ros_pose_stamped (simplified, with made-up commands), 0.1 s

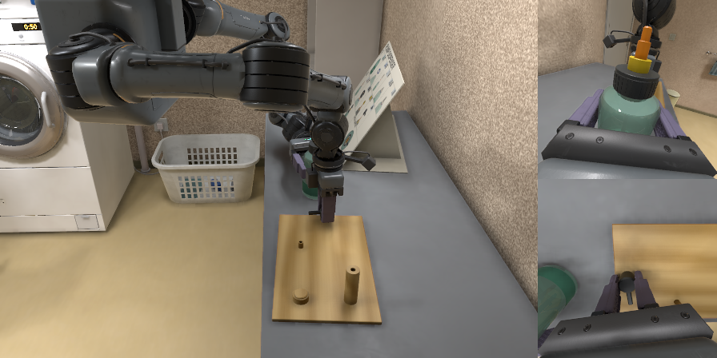R 445 -54 830, 0 0 -100, 29 -96 0, 27. L 423 58 881, 39 -92 -7, -92 -39 0, 79. Base. Camera 486 -965 1454, -16 85 -51, 98 17 -2
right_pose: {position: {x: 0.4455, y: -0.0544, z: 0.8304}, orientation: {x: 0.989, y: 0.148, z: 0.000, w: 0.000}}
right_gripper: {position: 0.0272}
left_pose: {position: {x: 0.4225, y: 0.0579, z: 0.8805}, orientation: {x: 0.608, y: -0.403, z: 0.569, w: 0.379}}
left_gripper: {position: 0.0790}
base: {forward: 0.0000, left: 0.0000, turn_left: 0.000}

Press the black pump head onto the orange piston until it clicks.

right_pose: {position: {x: 0.4451, y: -0.0531, z: 0.8534}, orientation: {x: 0.986, y: 0.165, z: 0.000, w: 0.000}}
right_gripper: {position: 0.0187}
left_pose: {position: {x: 0.4226, y: 0.0579, z: 0.8806}, orientation: {x: 0.608, y: -0.403, z: 0.569, w: 0.379}}
left_gripper: {position: 0.0693}
